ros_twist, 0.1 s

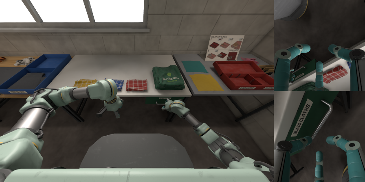R 555 -273 780, 57 0 -82, -82 -4 -57, 38, tips 0 -27 147, 24 13 146, -23 13 147. L 393 130 985, 14 1 -99, 13 99 2, 48, tips 0 32 146, 28 -16 146, -28 -16 147. Base. Head 0 49. Camera 104 -1 1503, 66 0 -75, 0 -100 0

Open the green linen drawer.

right_twist: {linear: {x: 0.027, y: -0.003, z: -0.035}, angular: {x: 0.04, y: -0.06, z: -0.01}}
right_gripper: {position: 0.039}
right_thumb: {thumb_x: 0.000, thumb_y: 0.000, thumb_z: 0.000}
right_index: {index_x: 0.000, index_y: 0.000, index_z: 0.000}
right_middle: {middle_x: 0.000, middle_y: 0.000, middle_z: 0.000}
left_twist: {linear: {x: 0.000, y: 0.000, z: 0.000}, angular: {x: 0.00, y: 0.00, z: 0.00}}
left_gripper: {position: 0.048}
left_thumb: {thumb_x: 0.000, thumb_y: 0.000, thumb_z: 0.000}
left_index: {index_x: 0.000, index_y: 0.000, index_z: 0.000}
left_middle: {middle_x: 0.000, middle_y: 0.000, middle_z: 0.000}
cmd_vel: {linear: {x: 0.000, y: 0.000}, angular: {z: 0.00}}
head: {pan: 0.00, tilt: 0.00}
